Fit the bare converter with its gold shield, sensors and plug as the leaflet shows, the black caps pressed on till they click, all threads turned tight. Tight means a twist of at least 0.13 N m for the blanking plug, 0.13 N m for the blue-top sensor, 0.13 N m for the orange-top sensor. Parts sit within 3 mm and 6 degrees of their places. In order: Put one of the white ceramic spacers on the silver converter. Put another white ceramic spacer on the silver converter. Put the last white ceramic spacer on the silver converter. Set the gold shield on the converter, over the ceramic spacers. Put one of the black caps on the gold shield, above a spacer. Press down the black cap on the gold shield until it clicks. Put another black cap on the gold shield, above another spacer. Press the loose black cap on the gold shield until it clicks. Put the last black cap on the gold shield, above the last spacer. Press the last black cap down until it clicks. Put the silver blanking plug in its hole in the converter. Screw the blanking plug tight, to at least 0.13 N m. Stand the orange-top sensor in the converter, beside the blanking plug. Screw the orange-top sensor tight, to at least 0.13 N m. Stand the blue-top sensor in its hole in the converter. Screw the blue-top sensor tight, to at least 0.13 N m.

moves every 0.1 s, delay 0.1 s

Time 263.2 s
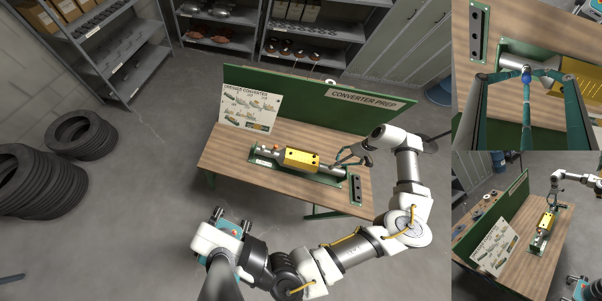C562 R667703336500600500411500545032t500478700i520512700m481511700e636632251

R499498499500428500500t500499500
R499498500500428500500
R498499499500428500500
R498499499500428500500
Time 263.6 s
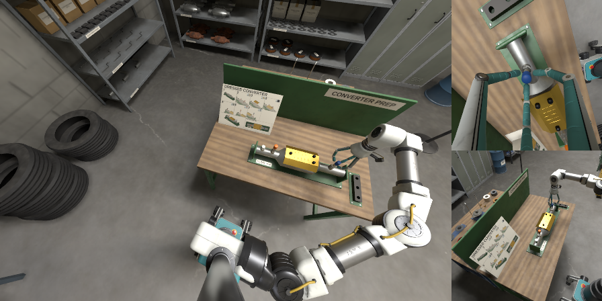C562 R668703336500600500406500467033t500477700i520511700m481511700e636632252

R498498499500428500500
R498498499500428500500
R499498499501428500500
R499499499501428500500
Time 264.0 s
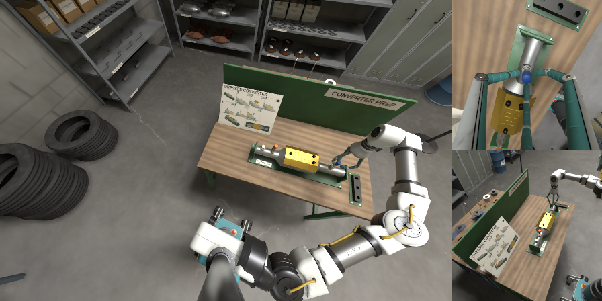C562 R667703336500600500460500409033t500477700i520511700m481511700e636634252

R498498499500428500500
R498499499500428500500e499502502
R498498500500428500500
R498498499500427500500
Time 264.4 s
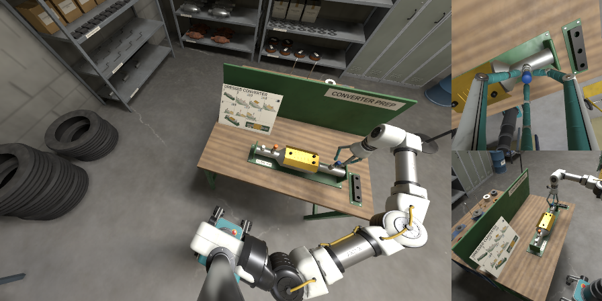C562 R667704336500600500539500408033t500477700i520511700m481511700e636635252

R499498499500427500500
R499499499500428500500
R498499499500428500500
R498498499500428500500
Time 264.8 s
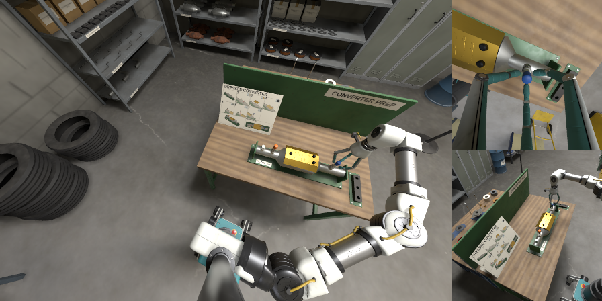C562 R667703336500600500594500465033t500477700i520511700m481511700e636635252

R498498499500428500500t500504500i497498500m503498500
R498498499500428500500t500506500i495497500m505497500e499502502
R498499499500432500500t500506500i495497500m505497500
R498498499500450500500t500506500i495497500m505497500
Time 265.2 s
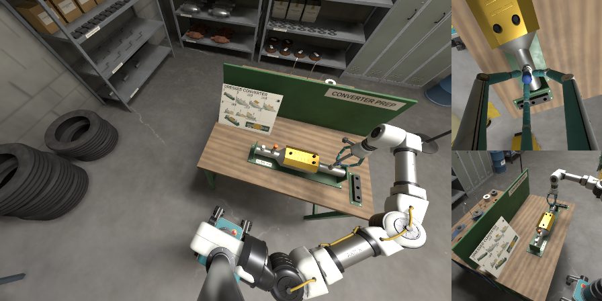C562 R667703336500600500590500544026t500481700i517510700m483509700e637636251

Rt500506500i495497500m502500500
R498498500t500502499i497498499m504499499
Rt500506497i492495496m510496496
Rt500509496i489493495m514494495
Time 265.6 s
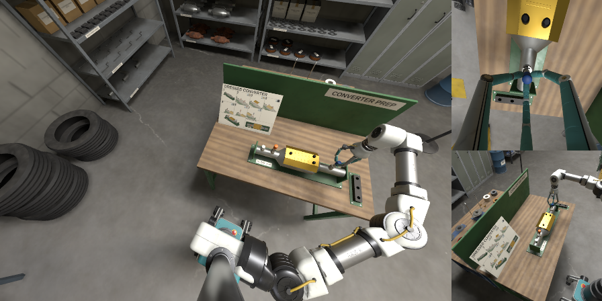C562 R667703336500600500563500578020t500485700i514509701m484507701e637636251

Ri490494496
R498498499500512500500m512495496
R498498499500534500500t500508498
R499498499500555500500
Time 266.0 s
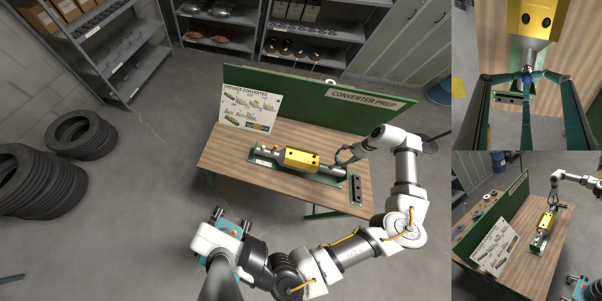C562 R667703336500600500565500576018t500485699i513508699m485507700e637636251

R498498500500567500500
R498498500500572500500
R498498500500573499500e498498503
R499498499500574499500
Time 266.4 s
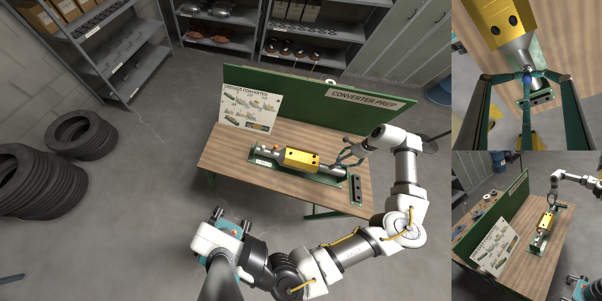C562 R667703336500600500598500520018t500486699i514507699m486508700e636636251

R499498499500574499500
R499498499501574500500i488496496
R499498499501574500500
R498498499500574500500
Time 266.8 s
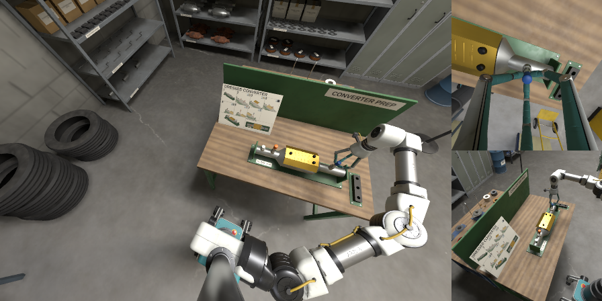C562 R667703336500600500581500441018t500486699i514507700m486508700e636635251

R498498499500574500500e498497503
R498498499500574500500
R498497498500574499500
R498497498500574499500
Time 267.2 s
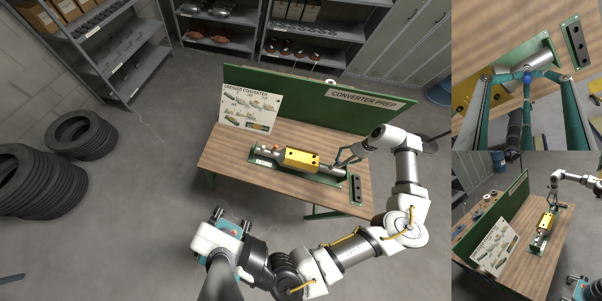C562 R667703336500600500510500401018t500486699i514507700m486508700e636634251

R498497499500574500500t500508497i487496496m511493496
R498497499500574500500t500510497i485496495m512492495
R498497499500574500500t500511496i484495494m514491494
R497497499500574500500i484494494m515491494e498498503
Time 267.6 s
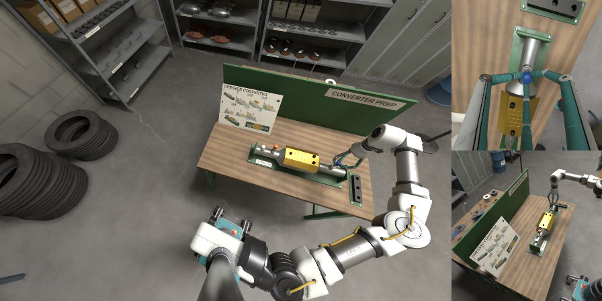C562 R667703336500600500433500425018t500485699i514508700m486507700e636633251

R497497499500574500500t500509497i486495495m513493495
R497497499500573500500
R497497499500573500500t500508497i488496496m512494495
R497497499500574500500t500509497i486495496m513493495
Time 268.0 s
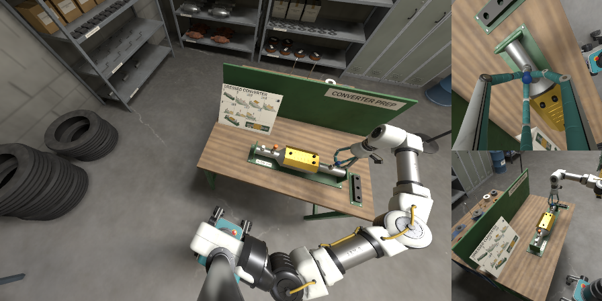C562 R667703336500600500400500499018t500485699i514508699m486507700e635632251

R497497499500574500500
R497497499500574500500e498498505
R497497500500574500500
R498497500500574500500t500510497i486495495m514493495
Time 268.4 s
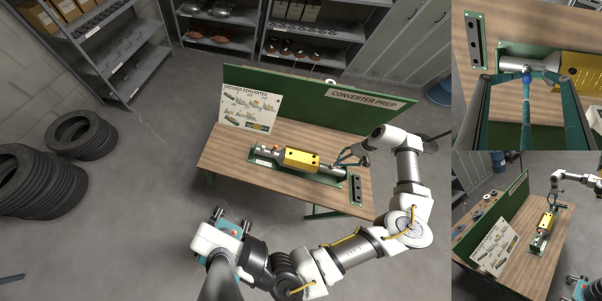C562 R667703336500600500432500573018t500485699i513508700m486506700e635631251

R498497500500574500500t500511497i485495495m515493495
R498497500500561500500i485494494m516493494
R498497499500539500500
R498497499500519499500t500511496
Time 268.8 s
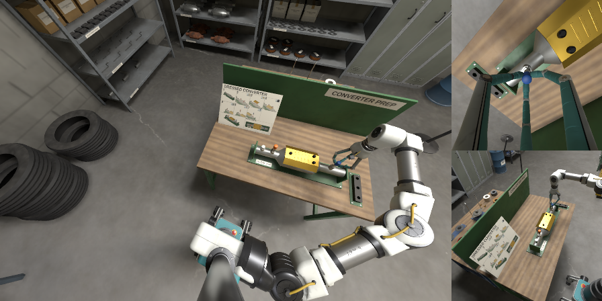C562 R667703336500600500505500600018t500485699i513508700m486507700e634630252

hold
hold
hold
hold
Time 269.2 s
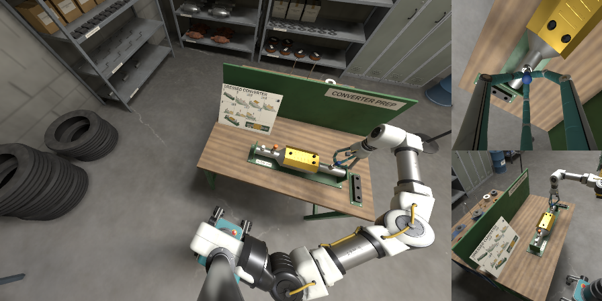C562 R667703336500600500522500598018t500486699i514508699m486507700e634630251

R498498500500492500500t500508498i488495496m512494496
R498499500500482500500t500503499i496498499m504498499
R498499500500464500500t500499500i501500500m500501500e499502503
R498499499500448500500i502501500m499501500
